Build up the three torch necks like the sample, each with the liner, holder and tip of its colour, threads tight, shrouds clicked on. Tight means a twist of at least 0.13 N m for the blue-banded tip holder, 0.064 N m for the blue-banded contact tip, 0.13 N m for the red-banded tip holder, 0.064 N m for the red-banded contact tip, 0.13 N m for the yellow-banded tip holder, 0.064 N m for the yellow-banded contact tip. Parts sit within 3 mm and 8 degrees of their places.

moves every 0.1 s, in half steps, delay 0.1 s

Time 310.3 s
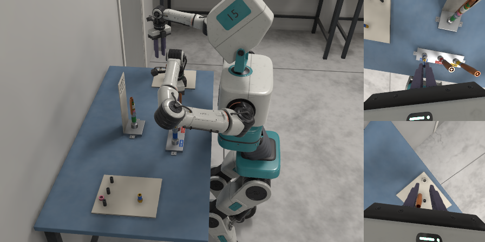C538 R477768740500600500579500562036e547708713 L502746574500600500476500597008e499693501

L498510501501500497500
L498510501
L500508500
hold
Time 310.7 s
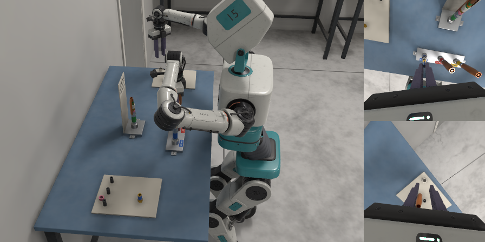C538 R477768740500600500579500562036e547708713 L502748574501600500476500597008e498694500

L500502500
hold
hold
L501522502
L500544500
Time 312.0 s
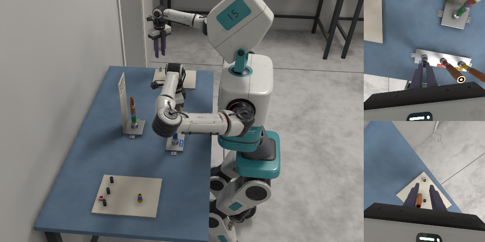C538 R477768740500600500579500562036e547708713 L502762574501600500476500597020e496701500

hold
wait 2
L500484500500492500500
L498470496500482500515
L485472482500478500500e514482483
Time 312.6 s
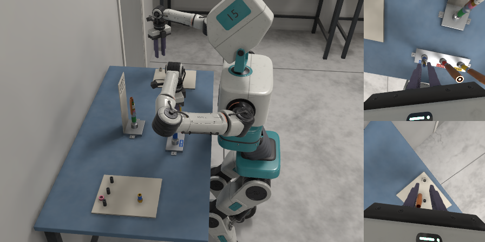C538 R477768740500600500579500562036e547708713 L502759574501600500471500596020e496700500

L469484466500474500500
L452500447500472500500
L441512432500472500500
L436520426500474500500
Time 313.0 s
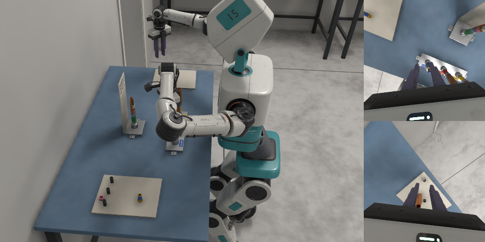C538 R477768740500600500579500562036e547708713 L494757565501600501453500588035e500699492

L433522425498474501500
L433522425498472501500
L435524424499472503500e529518458
L435524424499474503500e526514466
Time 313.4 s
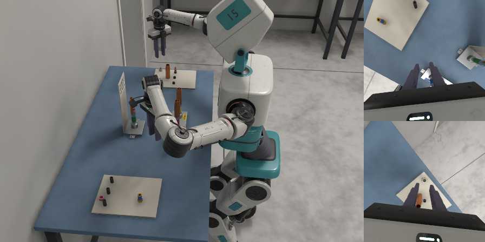C538 R477768740500600500579500562036e547708713 L479762548502600501435500576035e506706480

R500500500 L434522427498474501500
L434522427498472501500
L433522425499472503500
L433522425499474503500
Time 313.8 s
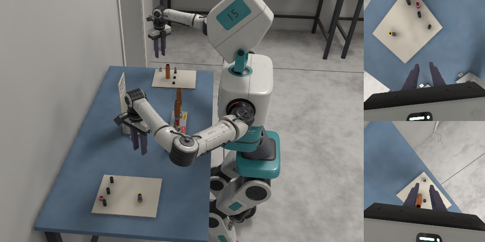C538 R477768740500600500579500562036e547708713 L465767531501600501421500561035e511710474

L435522424498474501500
L434522427498472501500
L434524427499472503500
L434524427499474503500e491502509
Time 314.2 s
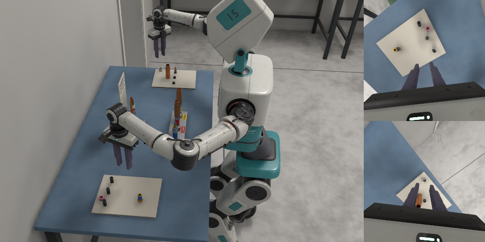C538 R477768740500600500579500562036e547708713 L450772514501600501410501543035e512713472

L434522427498474501500
L436522430498474501500
L440522435499472503500
L451518450499474503500
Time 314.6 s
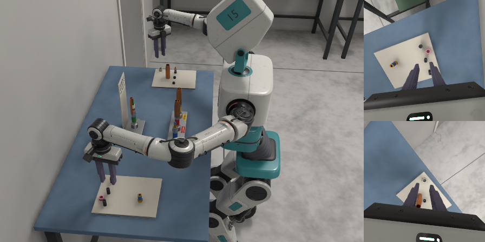C538 R477768740500600500579500562036e547708713 L436778498501600501403501524035e508714476

L468514468499476503500
L483512486497484503500
L492510497496490502500
hold
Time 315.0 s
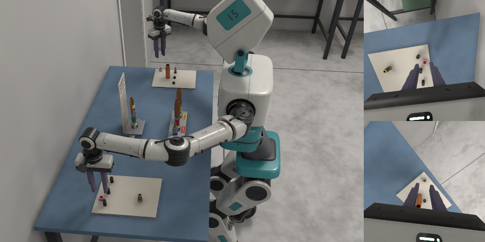C538 R477768740500600500579500562036e547708713 L431781491500600500400500508035e505716479

L499500503500498500500
hold
L500500500
L500504500
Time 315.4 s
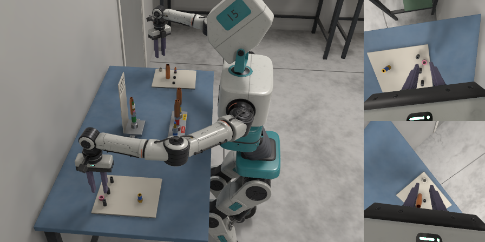C538 R477768740500600500579500562036e547708713 L430781492500600500400500506035e504716480

L500522500
L500540500
L500546500
L500542500
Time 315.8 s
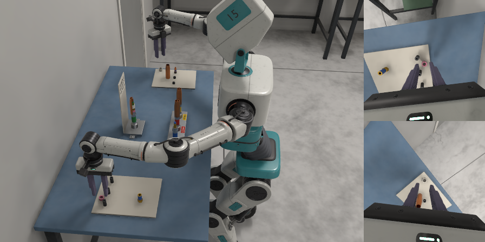C538 R477768740500600500579500562036e547708713 L431787492501600500400501506035e504718480

L500528500501500502500
L500514500
hold
L500500500
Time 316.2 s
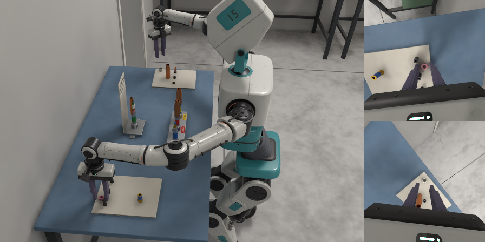C538 R477768740500600500579500562036e547708713 L430792492500600500400500507035e505720479

L500500500500500500478
hold
hold
hold
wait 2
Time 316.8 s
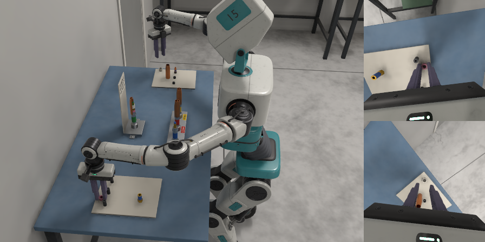C538 R477768740500600500579500562036e547708713 L430792492500600500400500507020e505720479

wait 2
L501478502500510500490
L502452504500520500500
L509426509500526500500
L516410517499530498500
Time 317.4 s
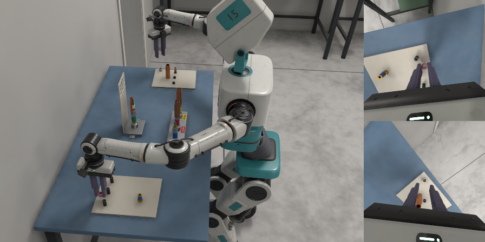C538 R477768740500600500579500562036e547708713 L431785492500600500401500517020e505718479

L527408532499530498500
L538416546500530500500e517462488
L550430558500532500500
L561444567501532497500
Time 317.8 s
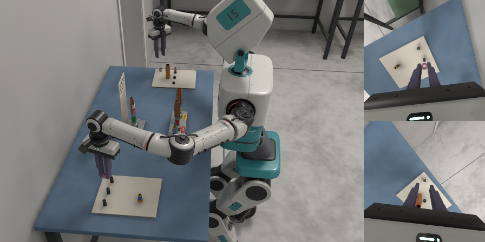C538 R477768740500600500579500562036e547708713 L438766500499600499408499539020e508711477

L566458573501530497500
L568466577501530497500
L568468579501530497500
L568470579501530497500
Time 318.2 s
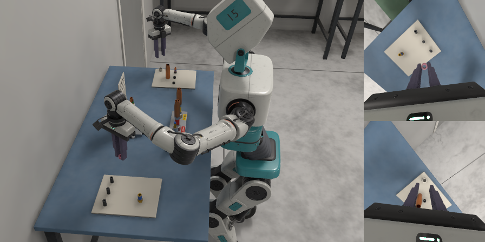C538 R477768740500600500579500562036e546708713 L452756517499600499420500560020e512707474

L567470580501532497500
L568470579501532497500e490478518
L568470579501530497500e489474520
L568468579501530497500e486474526
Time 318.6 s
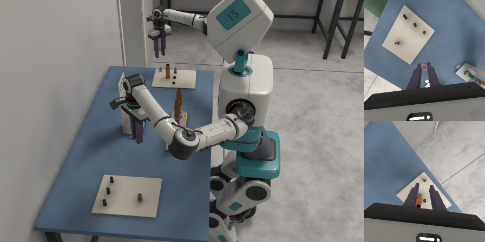C538 R477768740500600500579500562036e547708713 L467749534499600499437500577020e511704476

L567468580501532497500e482474532
L567470582502532499500e481472537
L569470581502530499500
L568468579501530497500
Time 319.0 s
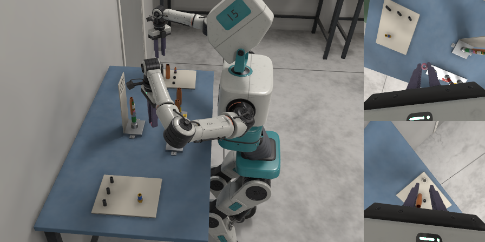C538 R477768740500600500579500562036e547708713 L482742551499600499457500590020e507698483

L568468577501532497500
L564476574501530497500
L555500563501530497500e484480547
L542528549502532499500
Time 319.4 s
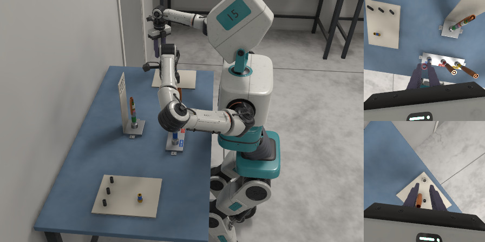C538 R477768740500600500579500562036e547708713 L496737568499600499480501598020e502691495

L527560532502532499500
L517580519502530499500
L509570509502528499500
L502548504502528499500
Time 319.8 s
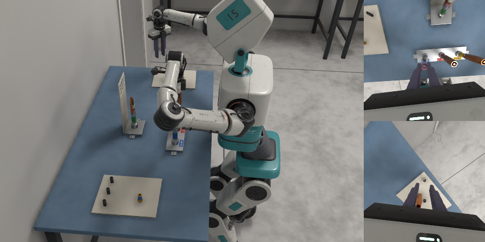C538 R477768740500600500579500562036e547708713 L502750574500600500504500600020e498694500

R500500500 L501526502500520500500
L500514500500512500500
hold
L500502500
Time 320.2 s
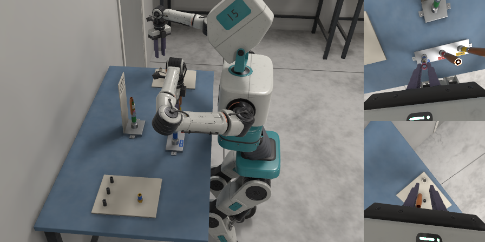C538 R477768740500600500579500562036e546708713 L502756574500600500517500599020e496699500

hold
hold
L500514500e501500497
L499526498
L499524498
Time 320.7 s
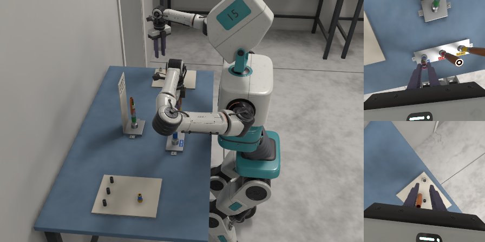C538 R477768740500600500579500562036e546708713 L502758574500600500517500599020e496699500

L500518500
L500512500
L500510500
hold
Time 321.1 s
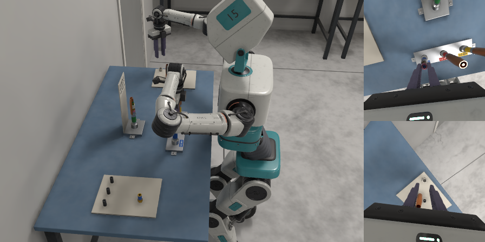C538 R477768740500600500579500562036e546708713 L502762574500600500517500599020e496701500

hold
hold
L500514500
L500526500
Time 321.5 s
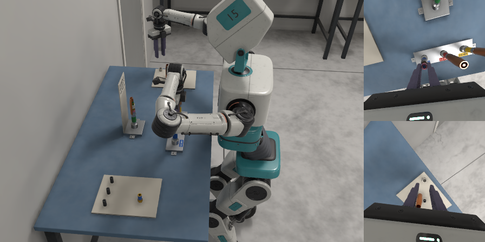C538 R477768740500600500579500562036e546708713 L502762574500600500517500599020e496701500

L500524500
L500512500500500500514
L500506500500500500512
hold
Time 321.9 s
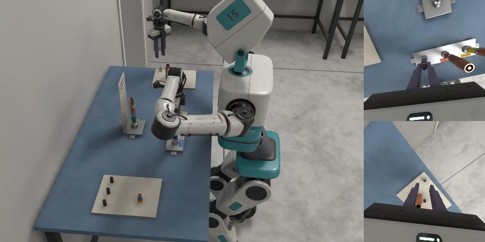C538 R477768740500600500579500562036e546708713 L502767574500600500517500599020e495704500

L500502500
hold
hold
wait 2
L500478500500486500500
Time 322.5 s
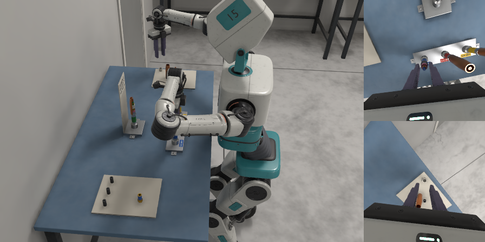C538 R477768740500600500579500562036e546708713 L502767574500600500517500599032e495704499

L500452500500470500500
L499432498500460500500
L496428491500454500503e519456494
L490448472500450500500e524468476
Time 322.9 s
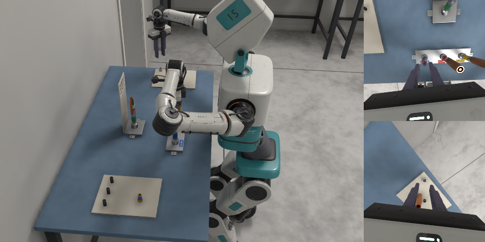C538 R477768740500600500579500562036e546708713 L502756574500600500493500600032e497699499

L482480451499450498500e527492453
L472508429499450498500
L465526413500450500503
L464532406500452500495
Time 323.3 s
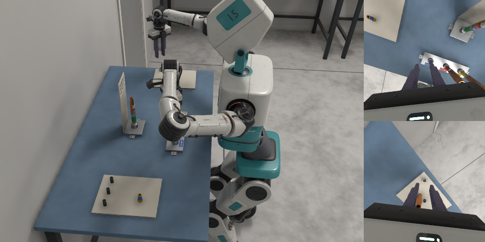C538 R477768740500600500579500562036e546708713 L497753561500600500455500589035e503696490

L464534405498452501500
L462534405498450501500e553532432
L464534405498450501500
L464532405498452501500
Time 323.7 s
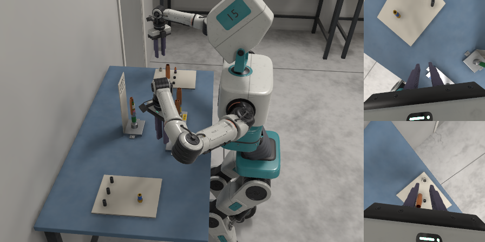C538 R477768740500600500579500562036e546708713 L489760540500600501425500566030e514705472

L462534405498452501500
L463532407498450501500
L463532407498450501500
L462534405498452501500
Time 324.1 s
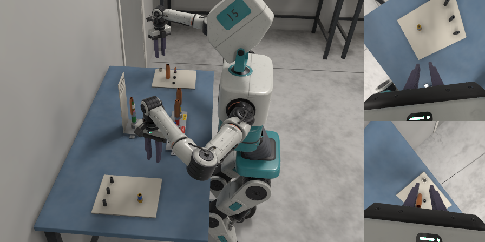C538 R477768740500600500579500562036e546708713 L481768519500600500406500533030e526713462

L464534405498452501500
L463532409498450501500
L466532414498450501500
L472528434499454503500
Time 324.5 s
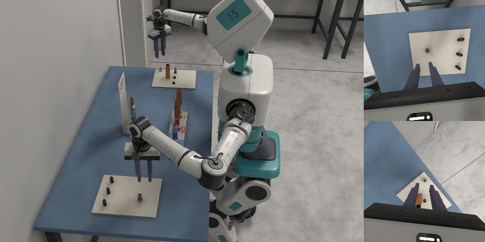C538 R477768740500600500579500562036e547708713 L473775498501600500400501495030e534718457

L481520454499458503500
L492514477498468501500
L496510495500480500500
L498506501
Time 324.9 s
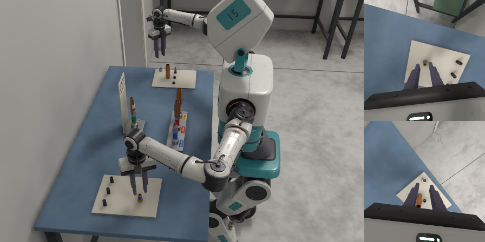C538 R477768740500600500579500562036e547708713 L470780490500600500405500468030e536720456

L500502500
hold
hold
L498516501
L498534501
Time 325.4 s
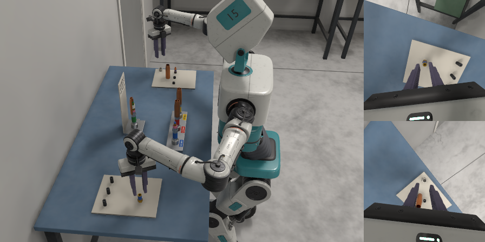C538 R477768740500600500579500562036e547708713 L469780490500600500406500466030e536720456

L498538501
L498530501
L500520500
L500510500
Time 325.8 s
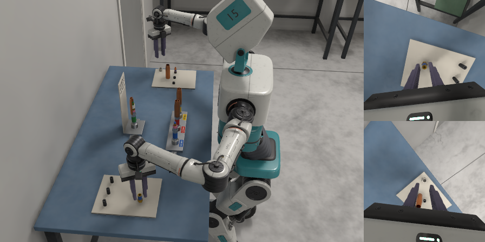C538 R477768740500600500579500562036e546708713 L469787490501600500406501466030e536721456

L500504500
hold
L500500500500500500470
hold
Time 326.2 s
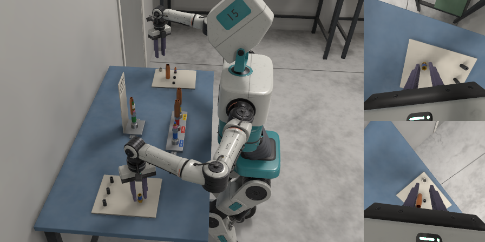C538 R477768740500600500579500562036e546708713 L469789490500600500406500466030e536721456

hold
hold
hold
hold
L504490509500486500500
